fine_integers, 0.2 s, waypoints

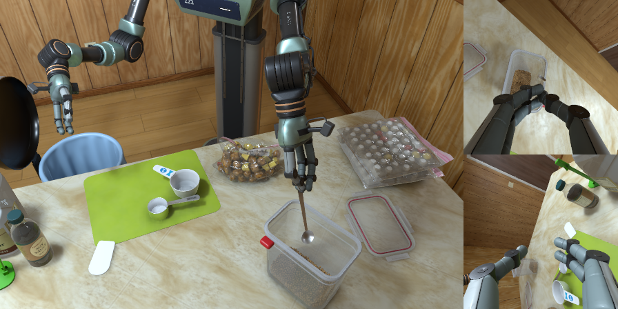R 697 -121 288, 65 67 -36, 2 -49 -87, 42, tips 0 -30 145, 12 29 147, -12 29 146. L 676 524 351, 37 39 -84, 93 -20 32, 0, tips 0 4 144, 12 -3 145, -12 -4 146. Camera 1221 633 974, -63 -32 -71, -45 89 0
69733,-12123,28775,-19723,4025,-7392,4153,0,-2963,14522,1151,2875,14653,-1152,2924,14619,67561,52402,35065,-22314,-19526,-8641,0,0,355,14444,1152,-339,14520,-1151,-401,14623

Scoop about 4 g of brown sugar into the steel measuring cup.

69725,-12138,28774,-19715,4030,-7383,4163,0,-2974,14519,1152,2887,14647,-1151,2885,14612,67430,53795,34847,-21898,-19957,-8267,0,0,-445,14096,1152,163,14323,-1151,551,14220
